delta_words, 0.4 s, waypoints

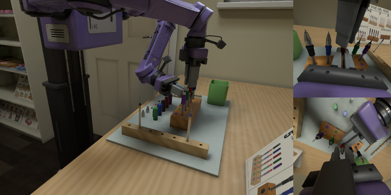R 159 191 627, 0 100 0, -25 0 97, 20. L 156 238 630, 74 21 -64, -66 0 -76, 12. Base. Camera 333, 1 37 93, 100 -2 0

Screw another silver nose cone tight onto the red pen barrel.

R right 0 tipaway 0 close 20 L right 0 close 12 B500500500
